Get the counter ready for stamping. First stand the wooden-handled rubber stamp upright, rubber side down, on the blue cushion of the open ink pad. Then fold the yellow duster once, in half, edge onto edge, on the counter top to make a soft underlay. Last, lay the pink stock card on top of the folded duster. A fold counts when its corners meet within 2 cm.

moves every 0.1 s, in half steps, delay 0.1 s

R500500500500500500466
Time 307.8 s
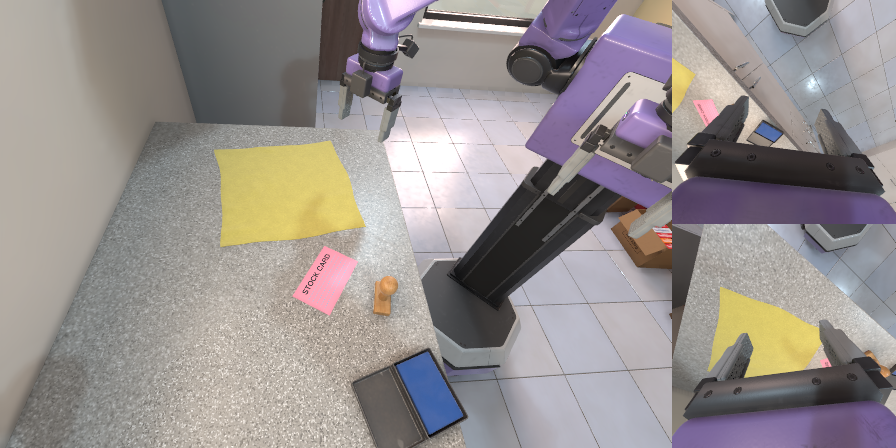C551 R523599392500600500576500436094e595501386 L593573320500600500576500436094e673517294

R501500486 L511500491
R506500464498500502500 L525500476
R509500433 L547500455
R514500403496500504500 L569500435
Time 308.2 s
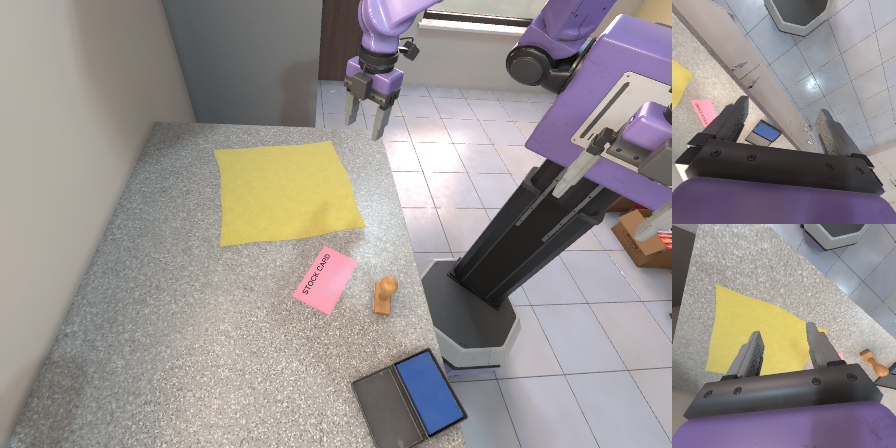C551 R523599387500600499576500436060e597501384 L596573317500600500576500436094e677517292

R517500381496500504500e522506484 L585500420
R518500371493500505500e515500496 L592500413
R518500369493500505500e501494508 L591498415
R516500369493500505500e493496505 L587498419
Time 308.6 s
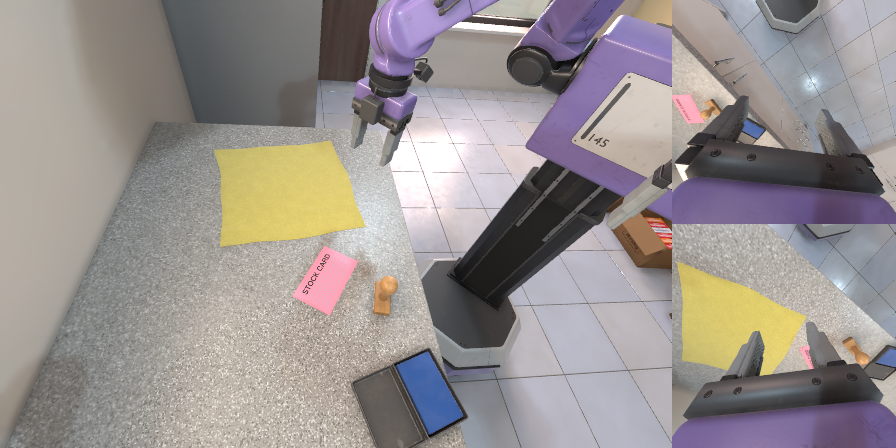C551 R526599366497600497576500436060e599502382 L611573302499600500576501436094e694518285

R516500369493500505500e488502501 L576498430
R516500369494500503500e483508494 L560500444
R516500367494500503500e481512488 L540500462
R516502369494500503500e476518483
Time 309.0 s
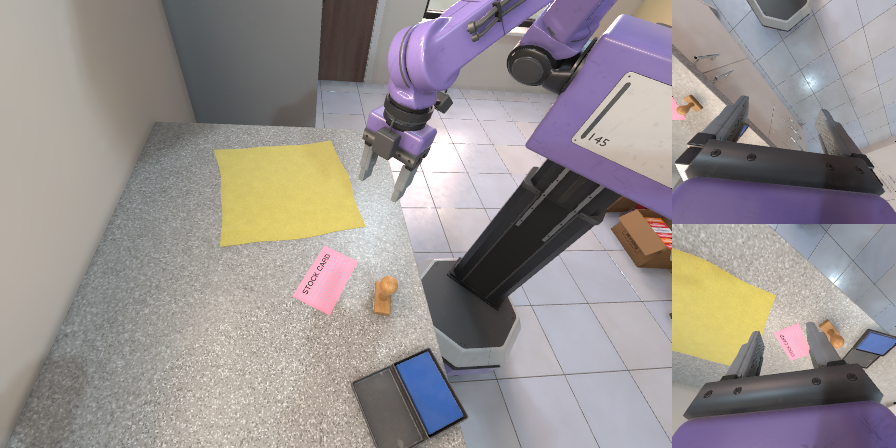C551 R529599346495600494576500435060e598503382 L622573293499600500576501435094e705519282

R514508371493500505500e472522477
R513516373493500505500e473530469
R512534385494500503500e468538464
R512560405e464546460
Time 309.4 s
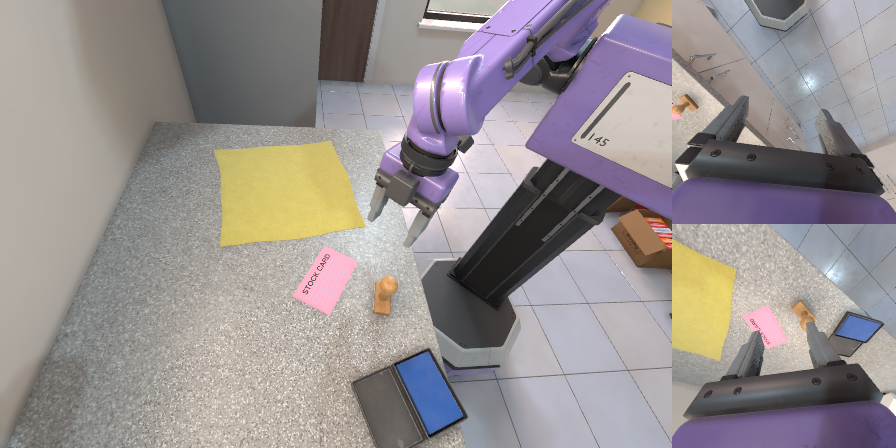C551 R532601324492599491576500435060e594506378 L624573291500600500576500436094e707520282

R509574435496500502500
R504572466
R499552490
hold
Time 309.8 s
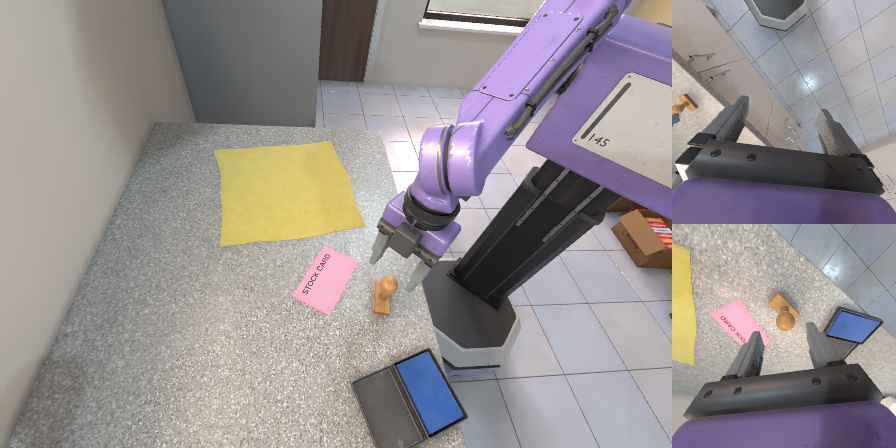C551 R533613313491599490576500435060e588515371 L624573291500600500576500436094e707520282

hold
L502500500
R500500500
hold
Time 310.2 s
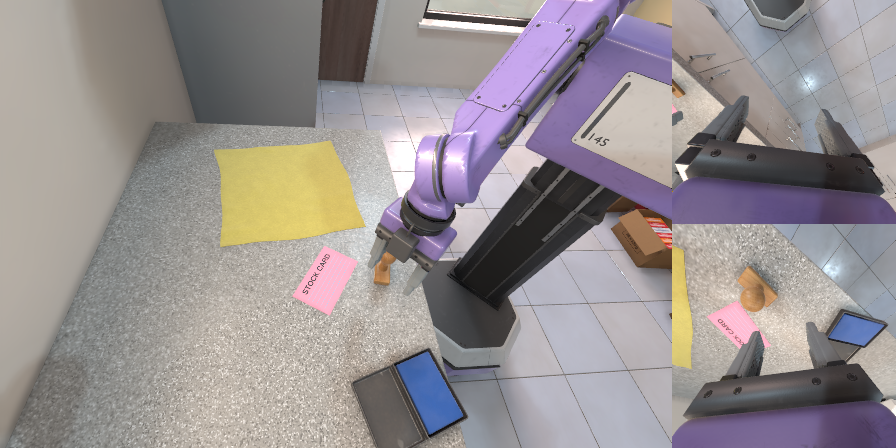C551 R534614313491599489576500435060e588515370 L624573291500600500576500436094e707520282

R501494508
R502484520
R504480535
R507484547
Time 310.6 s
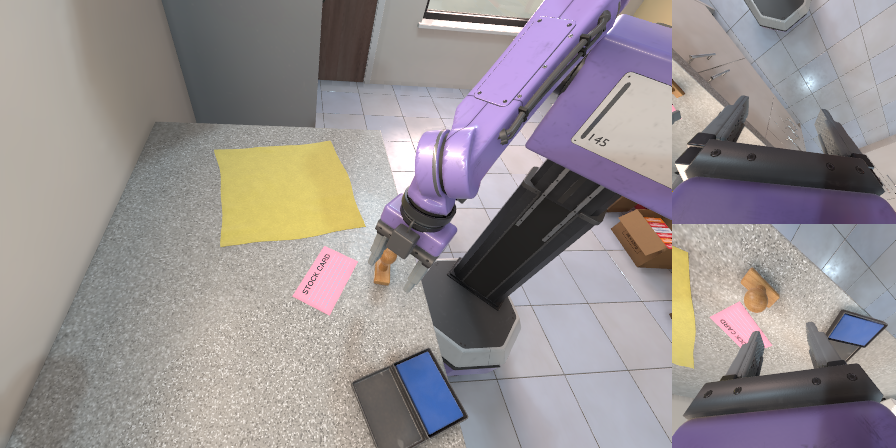C551 R534612315491599489576500435060e589513372 L624573291500600500576500436094e707520282

R506498543
R503516528
R501522512
R500518504502500500500
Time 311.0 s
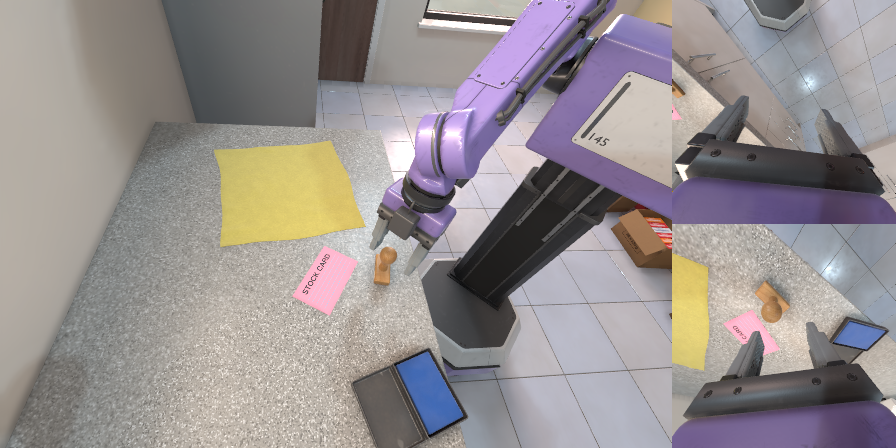C551 R534614321491599489576500435060e589511375 L624573291500600500576500436094e707520282

hold
hold
hold
hold
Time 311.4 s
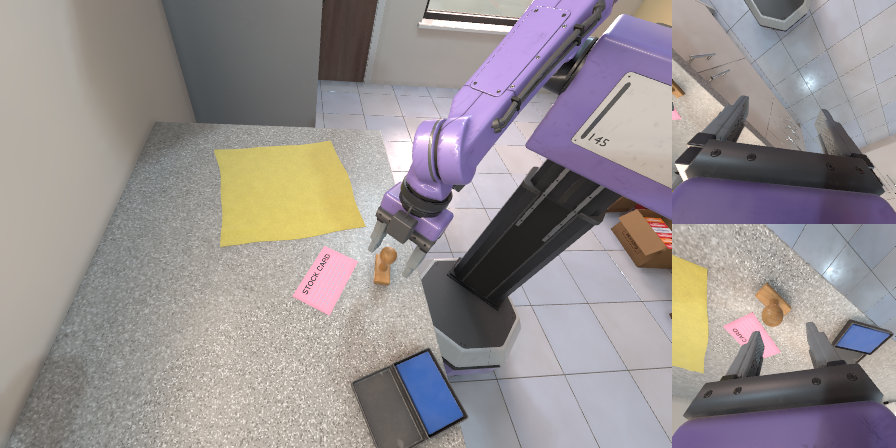C551 R534615321491599490576500435060e589511374 L624573291500600500576500436094e707520282

R500496502
R502482516
R503470532
R504486539
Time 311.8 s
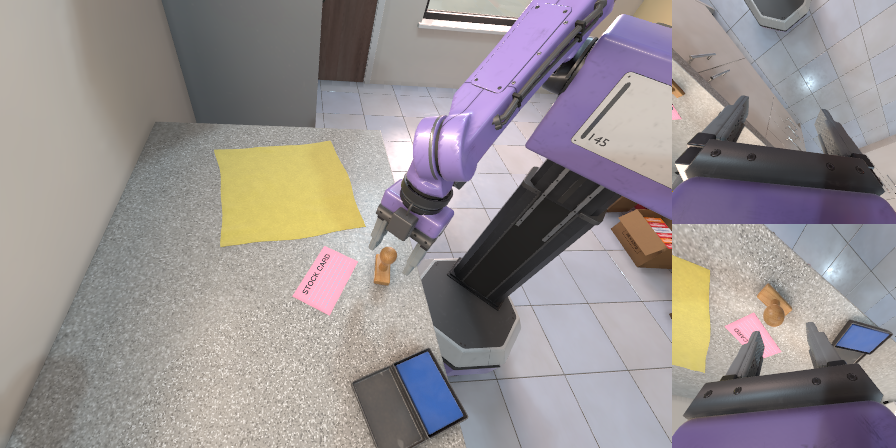C551 R534612323491599490576500435060e590509376 L624573291500600500576500436094e707520282

R503512532
R502524518
R499518506
hold
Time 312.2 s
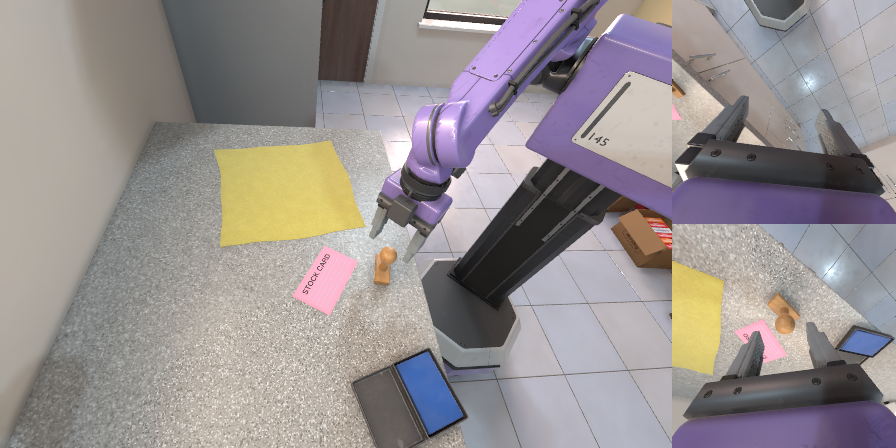C551 R535614328491599489576500435060e589508378 L624573291500600500576500436094e707520282

hold
hold
hold
hold
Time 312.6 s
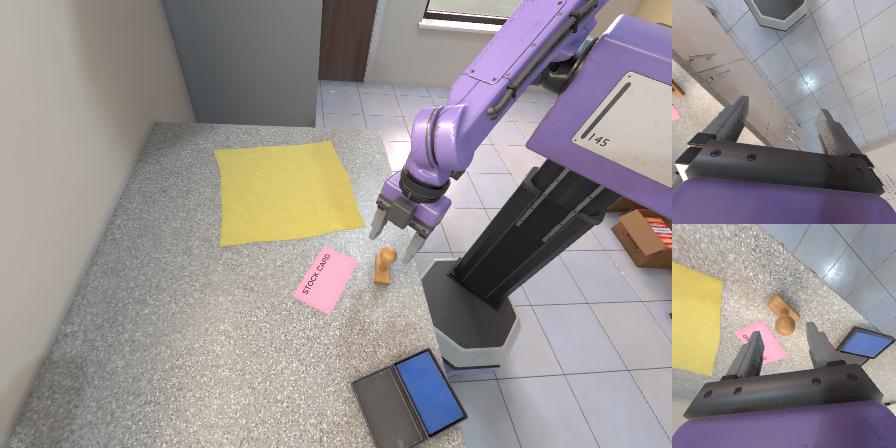C551 R535614328491599489576500435060e589508378 L624573291500600500576500436094e707520282

R498520498
R496540496
R495560493
R495564493
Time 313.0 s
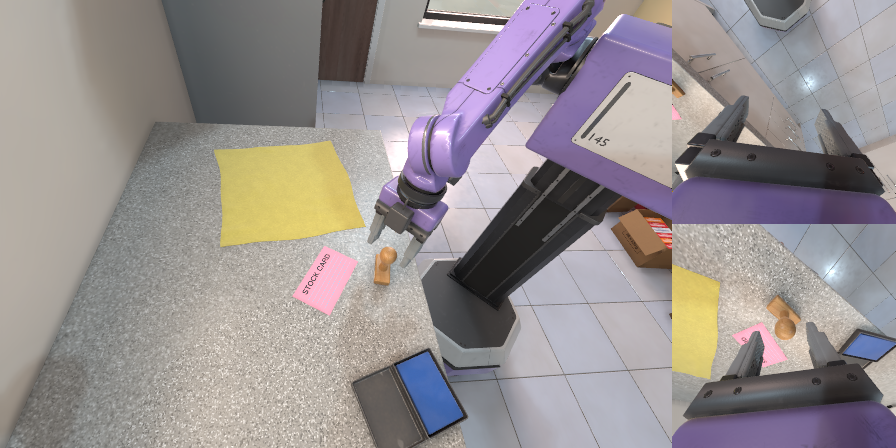C551 R534620327491599490576500435060e587511376 L624573291500600500576500436094e707520282

R494558495
R496544496
R498526498
hold
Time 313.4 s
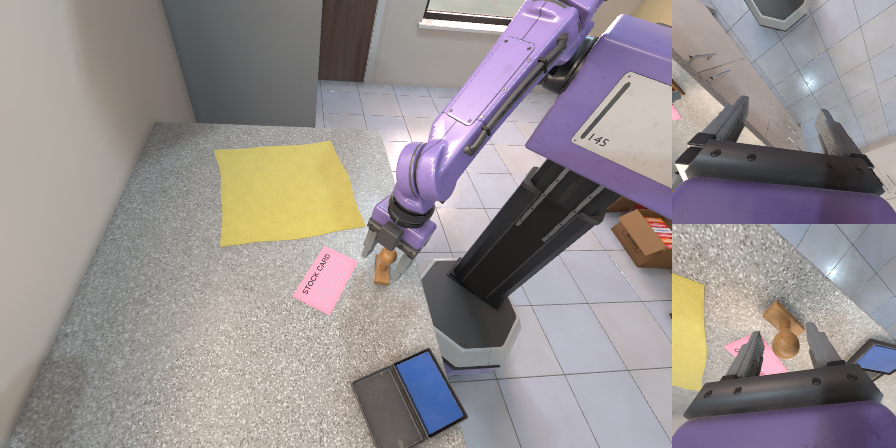C551 R534628326491599490576500435060e584515372 L624573291500600500576500436094e707520282

R500502500
R500500500500500500493 L500500500
hold
R500500500500500500493
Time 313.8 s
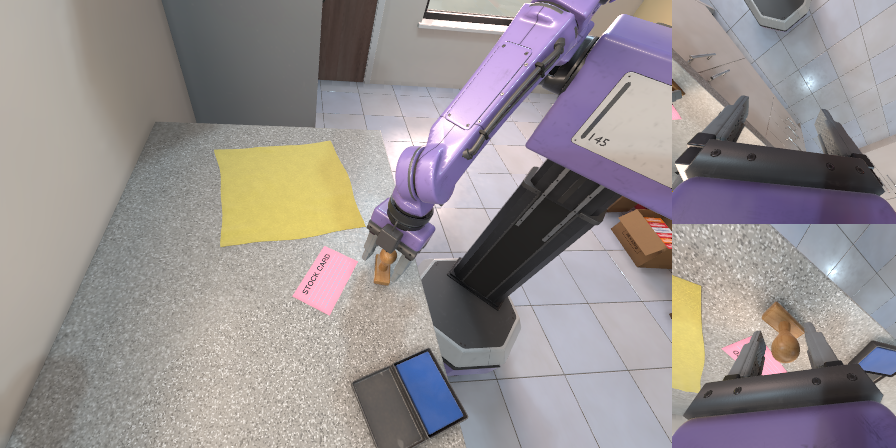C551 R534629326491599490576500435053e583516372 L624573291500600500576500436094e707520282

R500500500500500500493
R500498500500500500493
R500498500500500500493
R500500500500500500493
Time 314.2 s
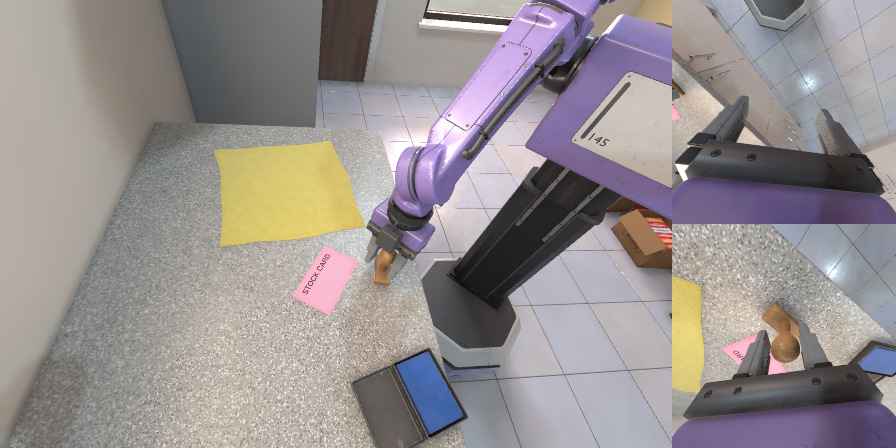C551 R534629326491599490576500435039e583516372 L624573291500600500576500436094e707520282

R500500500500500500493
R500500500500500500493
R500500500500500500493
hold
R500500500500500500493
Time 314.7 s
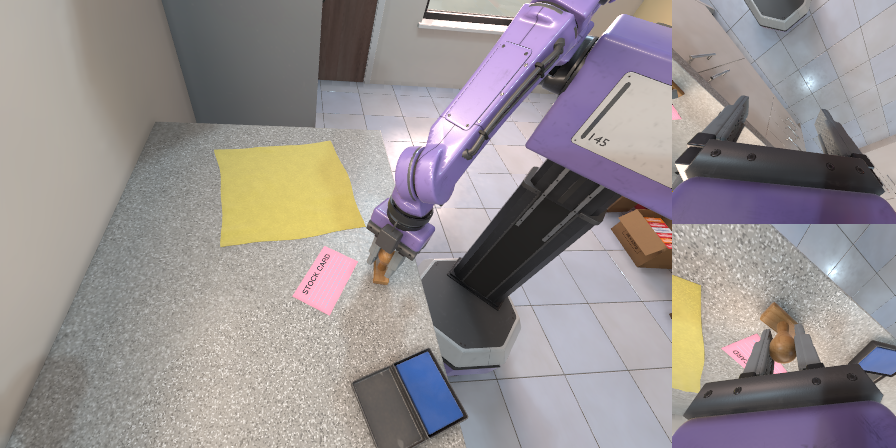C551 R534629326491599490576500435030e583516372 L624573291500600500576500436094e707520282

R500496500
R500482502
R500464502
R502446502
R502440500
